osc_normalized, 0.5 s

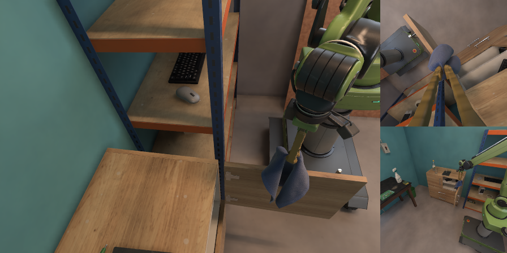R 548 -297 912, 0 0 -100, 92 -39 0, 3. Camera 903 -429 1442, -61 -22 -76, -20 97 -13

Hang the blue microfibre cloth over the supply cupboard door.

[-0.371, -0.002, -0.249, 0.000, 0.000, 0.000, 1.00]
